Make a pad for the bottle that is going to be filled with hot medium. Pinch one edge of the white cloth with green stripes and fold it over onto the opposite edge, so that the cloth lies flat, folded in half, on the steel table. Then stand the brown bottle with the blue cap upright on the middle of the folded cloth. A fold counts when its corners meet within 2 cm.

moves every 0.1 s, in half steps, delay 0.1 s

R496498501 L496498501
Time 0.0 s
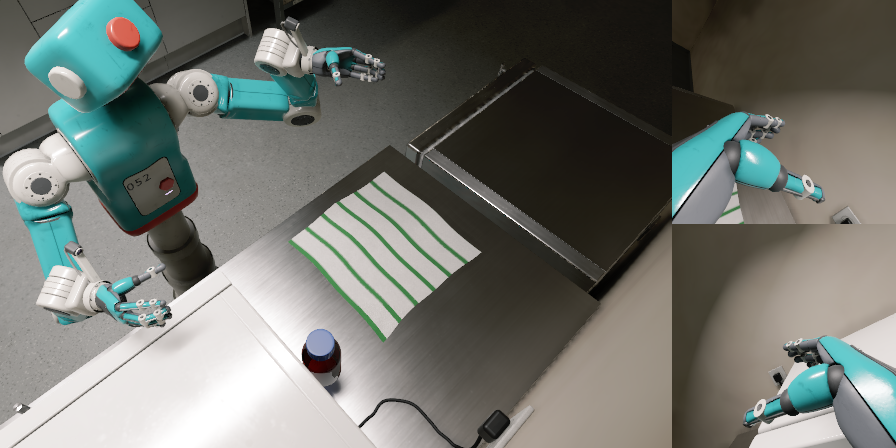C556 R440638326593490536531467411064t510492581i514569582m503570583r492570580l481569568e379692349 L507617406548490413413497452063t510508581i514431582m503430583r492430580l481431568e479668448

L496500501
Re506502494 L497506502e502514484
Re511506491 L498512501e504524473
Re513508487 L497518499e504528473
Re515510483 L497522499e504532476
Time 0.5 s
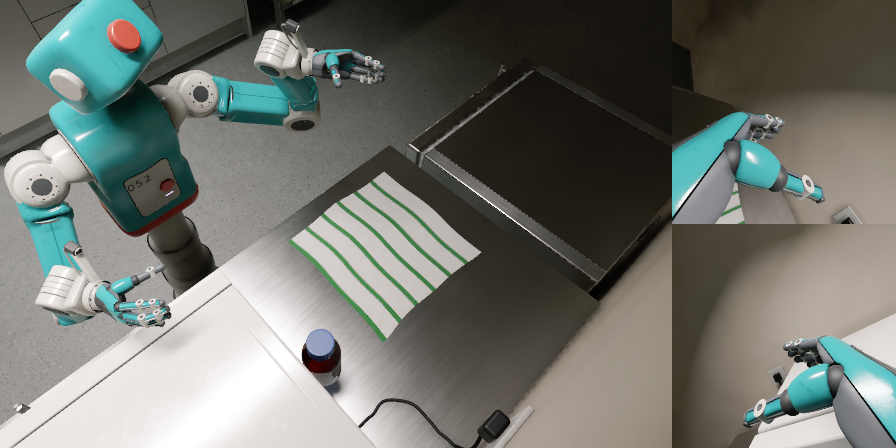C556 R440638326593490536531467411064t510492581i514569582m503570583r492570580l481569568e380693348 L508619405548490413413496452063t510508581i514431582m503430583r492430580l481431568e479672444

R497496502e517512479 L497526502e504536476
Re520512475 L497532502e504540476
Re520512472 L496536501e504544476
Re520514472 L496538501e504546476
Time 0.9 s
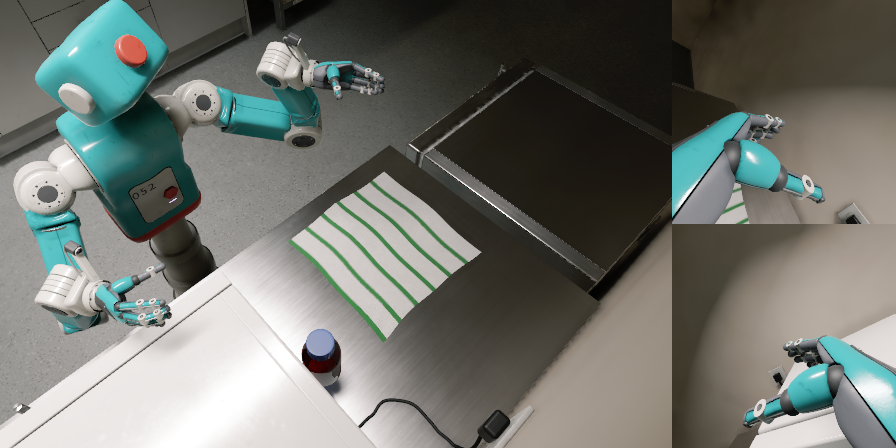C556 R440638326593490536531467411064t510492581i514569582m503570583r492570580l481569568e384696343 L508625405548490413413497452063t510508581i514431582m503430583r492430580l481431568e480681439

Re520512472 L496540501e504546476
Re521510474 L497542502e502548477
Re520510475 L497542502e502548477
Re518508476 L497540502e503544479
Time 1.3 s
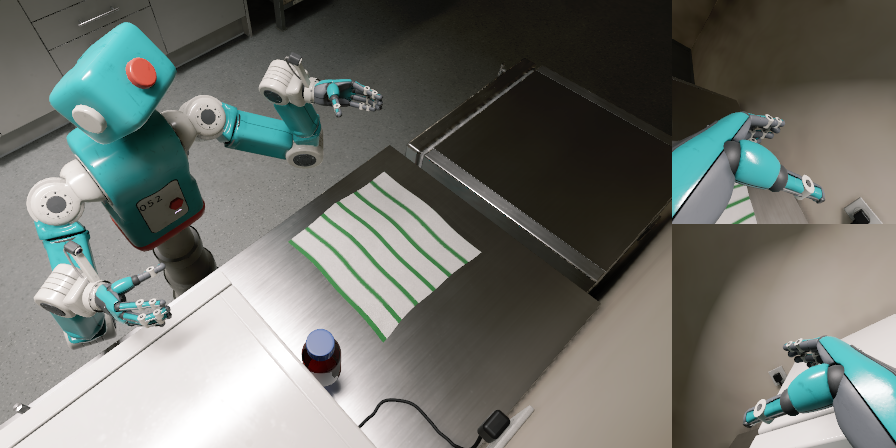C556 R440638326593490536531467411064t510492581i514569582m503570583r492570580l481569568e388699337 L508635405548490413413497452063t510508581i514431582m503430583r492430580l481431568e480691434

Re518508476 L496538501e503542479
Re517506479 L497536499e506540480
R496500501e515506483 L498532501e504536481
Re513506487 L497528502e501530480
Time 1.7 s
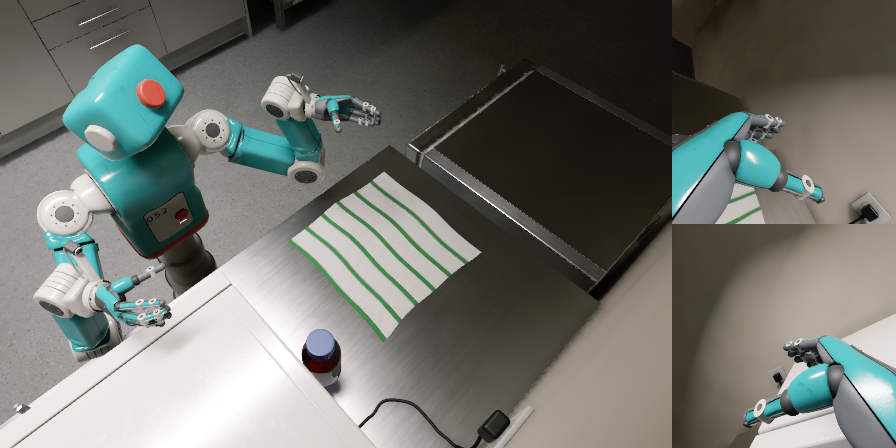C556 R440638326593490536531467411064t510492581i514569582m503570583r492570580l481569568e391700332 L508643405548490413413497452063t510508581i514431582m503430583r492430580l481431568e481699430

Re508504490 L495522503e501526480
Re507504493 L497516502e500520481
L497512502e500514481
Le498508482
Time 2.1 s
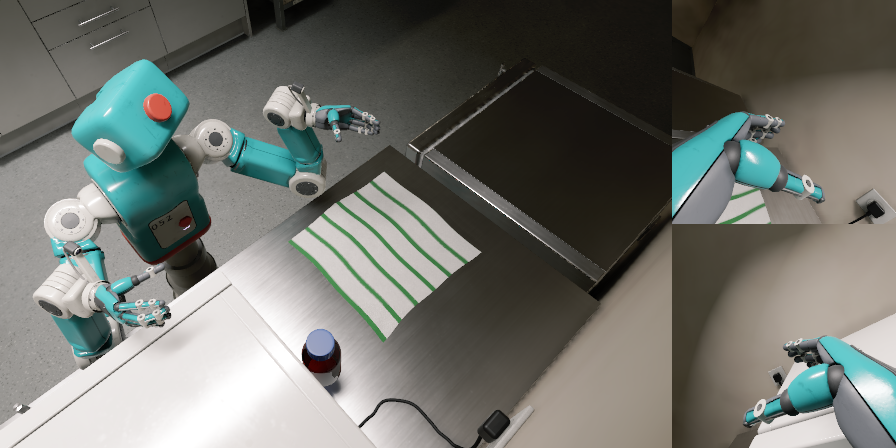C556 R440638326593490536531467411064t510492581i514569582m503570583r492570580l481569568e393700330 L508648405548490413413497452063t510508581i514431582m503430583r492430580l481431568e481703426

hold
hold
hold
hold
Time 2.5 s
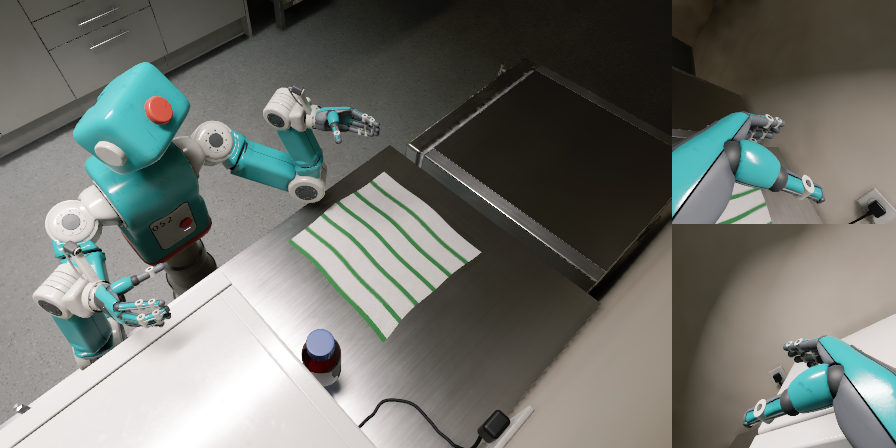C556 R440638326593490536531467411064t510492581i514569582m503570583r492570580l481569568e393700330 L507648406548490413413497452063t510508581i514431582m503430583r492430580l481431568e481703425

Li499500500m500506500r500502500
Li498500500m500522495r500515499l501508503
Li497500500m501536481r501538487l503528502
Li497500500m501532472r501539471l505541487
Lm502518475r501525468l503533471
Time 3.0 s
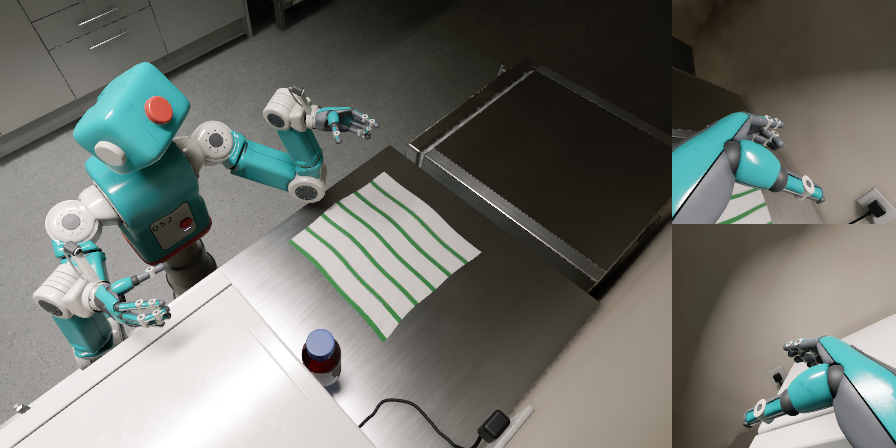C556 R440638326593490536531467411064t510492581i514569582m503570583r492570580l481569568e393700330 L507648406548490413413497452049t510508581i511431582m503466565r492466568l484460569e481703425

Lm501505487r501507478l501514472
Lm500501493r500501490l500501483
Lr500500496l500500496
Lr500500498l501500498
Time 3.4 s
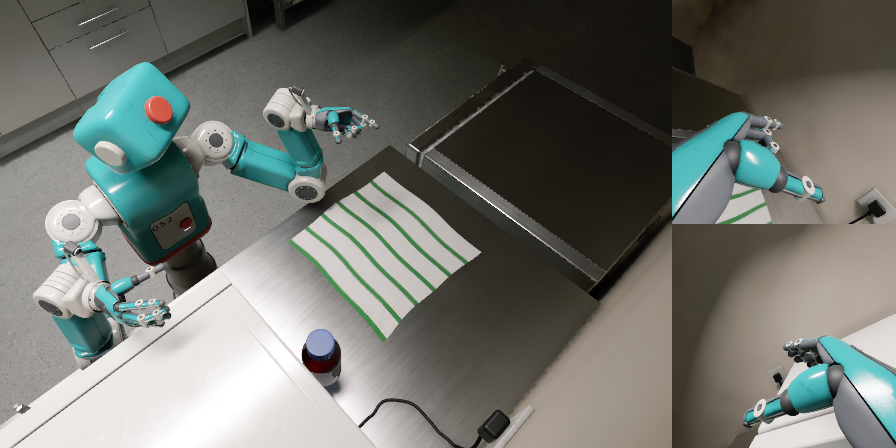C556 R440638326593490536531467411064t510492581i514569582m503570583r492570580l481569568e393700330 L507648406548490413413497452047t510508581i510431582m504471550r493473545l486474541e481703425

Ri499500500m500494500r500498500
Ri498500500m500477495r500485499l501492503
Ri497500500m501464481r501462487l503472502
R498500501i497500500m501468470r501461471l505459487
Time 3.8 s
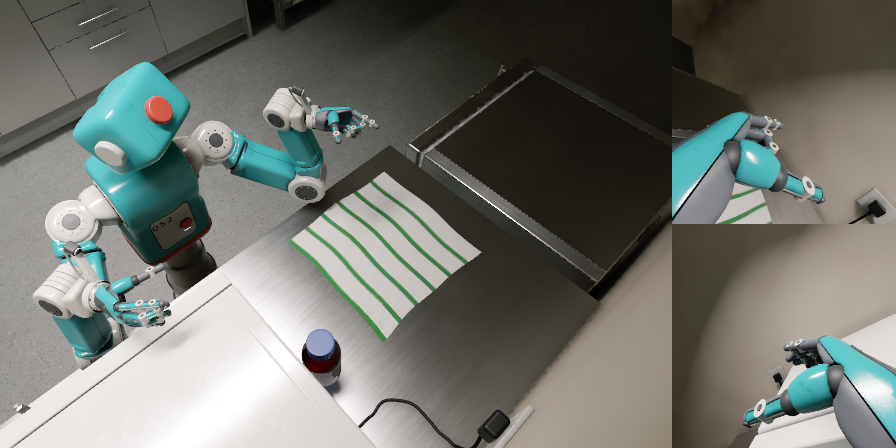C556 R440638326593490536531467411056t510492581i512569582m502546577r492551579l483557571e393700330 L507648406548490413413497452047t510508581i510431582m504471550r493473544l486474540e481703425

Rr501475467l503467471
Rm501495487r501493477l501486472
Rm500498495r500499492l500499483
Rm500500496r500500498l500500496
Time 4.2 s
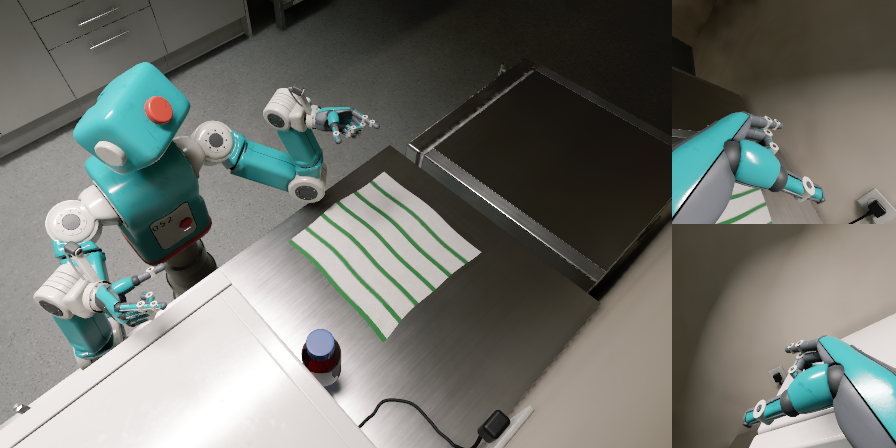C556 R440638326593490536531467411047t510492581i510569582m504529552r493527546l485526542e393700331 L507648406548490413413497452047t510508581i510431582m504471550r493473544l486474540e481703425

R498500504t500501500m500500497r500500498l501500498 L497500502502500499500t500499500
R502502513497498507500 L498504504509502499500
R505504523493494512500t500502501i500498501 L500508507518506498500t500499501i500502501
R510506534492492517500 L502512511528508499500
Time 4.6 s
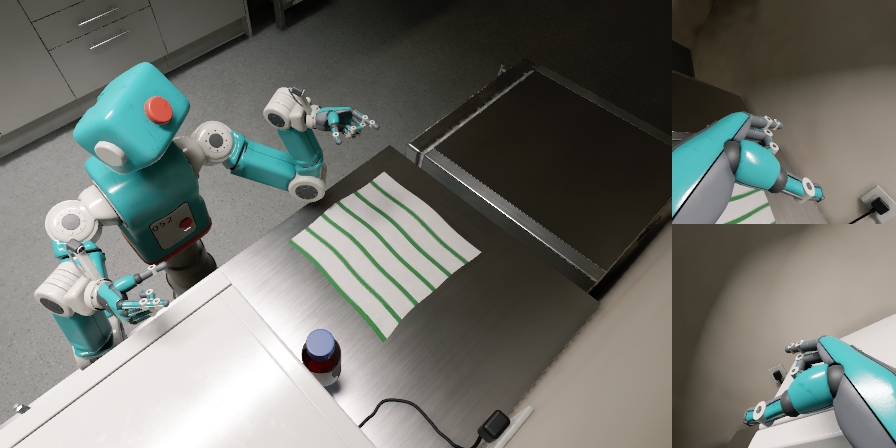C556 R441639329593495538534466412046t510493581i510569582m504529549r493527544l486526540e393699330 L508649406547495412412500453046t510507581i510431582m504471550r493473544l486474540e481703427

R515510541490490521500t500504501 L504516514532510498500t500496501
R516510542488490522500t500514502i500489502m500500499r500500499l500500499 L504518514534512497500t500485502i500511502m500500499r500500499l500500499e499500539
R515512541488490522500t500503501i500496501m501500500 L504518514534512497500t500496501i500504501e497500550
R516512542490490521500t501520500i501479501m500500499r500500499 L504518514536512496500t501480500i501521501m500500498r500500499e495498554
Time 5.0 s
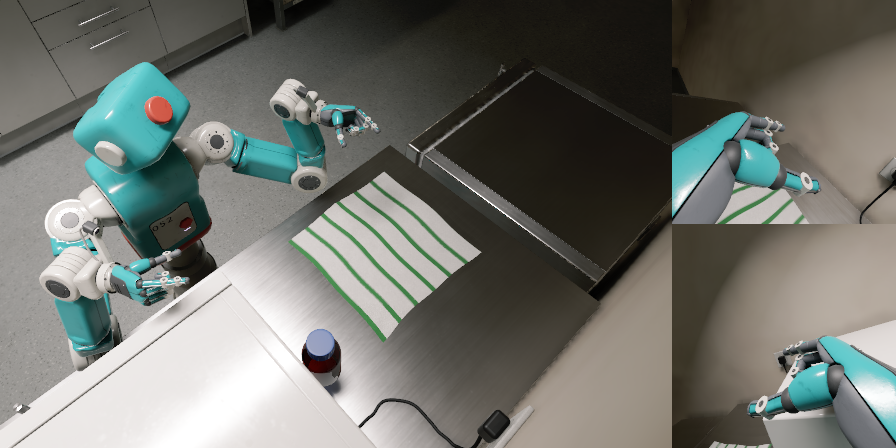C556 R445642337589513544545466418033t510502583i510561584m504529548r493526543l486526539e393695329 L509654409540517410408512462033t510498583i510439584m504471549r493473543l486474539e481703435

R517514541490490521500t500497499i500502499m500500501r500500501 L503518512536512496500t500503499i500498499m500501500r500500501e493496548
R516516540490492521500t501515499i501485499m500500499r500500499 L503520512534514497500t500489499i500511500m500500499r500500499e494496535
R516516540490492521500t499491499i499509499m500500501r500500501l500500501 L504520509534514497500t499508499i499491499m500500501r500500501e496496527
R516518540490492521500t500492499i500508499 L504520509534514497500t500508499i500493499e494494530
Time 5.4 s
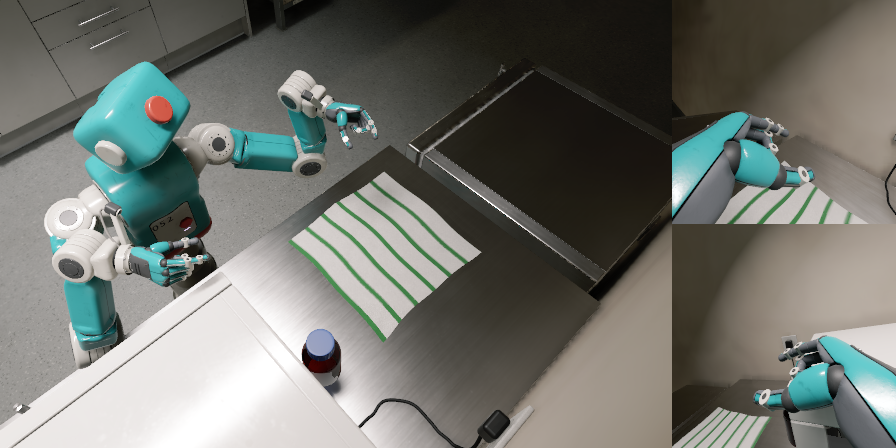C556 R449645346583530548556468423020t510510583i511552584m504529548r493526543l486526539e396690329 L510659411531539413406523476022t510491583i510446584m504471548r493473543l486474539e480702443

R516518540489492519500t499490499i499510499 L503520512534514497500t500506499i500492499e491492534
R516520540490492518500t500496499i500503499 L503520512534514494500t501489499i501509500m500500499r500500499
R516522540490494518500r500500499 L502522511534514494500t500499500i500502500m501500500r500500499
R517522537490494518500t501516500i501484500m500500499l500500499 L504522509533514495500t501481498i501519498m500500499r500500499
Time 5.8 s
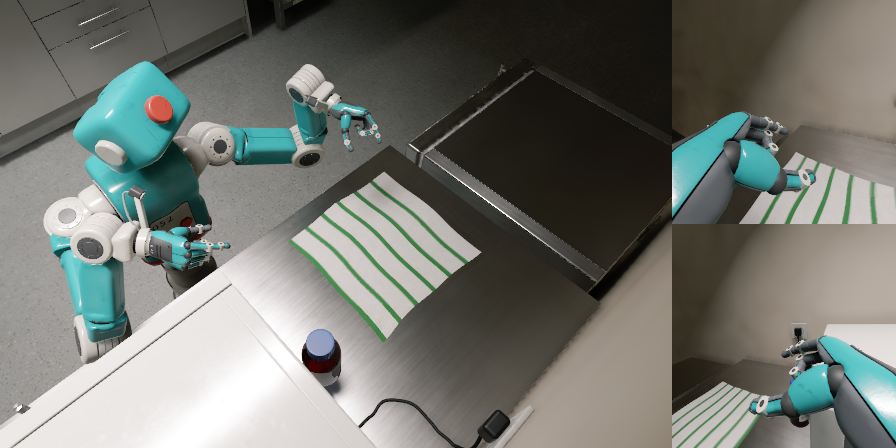C556 R453650355575545549564471429035t510501582i510561583m504529549r493526544l486526540e400687330 L511664414524559423405530493023t510492582i510445584m504471548r493473543l486474539e479701449

R517524537490494518500t500503500i500497500m500500499 L505522511533514495500t499505500i499497499m500500501r500500501l500500501
R518526538490494518500t501519498i501482498m500500499r500500499 L503524512533516495500
R518526538492496517500t500497499i500503499m500500501r500500501 L502524511534516494500t499509500i499492500
R517528537492496517500t500495499i500505499m500500501r500500501l501500501 L504524509533516493500
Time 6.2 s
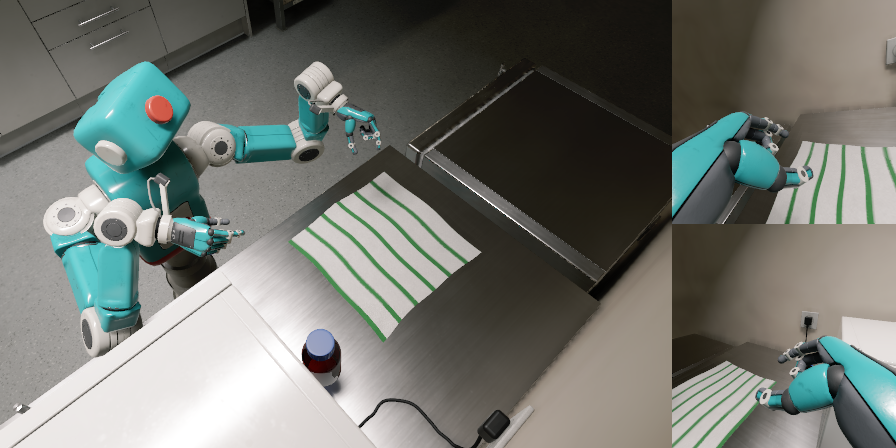C556 R458656363566557548570475433014t511514582i511547583m504529548r493526543l486526539e405684332 L513670416519575437406533511027t509495583i510443583m504471549r493473544l486474540e478700452

R519530536491496515500t499492500i499508500 L504526509532516494500r500500499e493496519
R519530536491496515500e510484505 L502526511532516494500t502483498i502517498m500500499r500500498l500500499
R519532536493496514500t500501500i500499500e508480505 L502526511532516494500t500497500i500503500m500500499r500500499
R517534534493498514500e508480505 L502526511533516493500m500501500
